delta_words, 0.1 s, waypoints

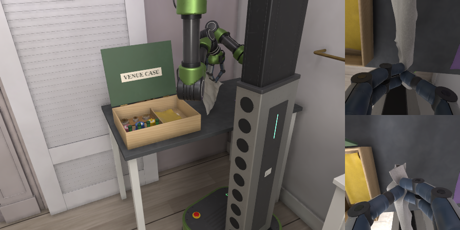R 146 471 1435, 0 100 0, 91 0 41, 0, tips 0 -6 142, 12 4 145, -12 7 144. L 210 472 1288, 1 100 1, 91 -1 41, 0, tips 0 5 142, 12 -5 144, -12 -7 145. Base. Camera 715, -2 46 89, 100 4 0

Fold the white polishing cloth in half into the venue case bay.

R left 1 up 19 away 1 tipaway 0t500523486i500481490m500481491 L right 1 up 19 tipaway 0t500478486i500518490m500519490 B500500500
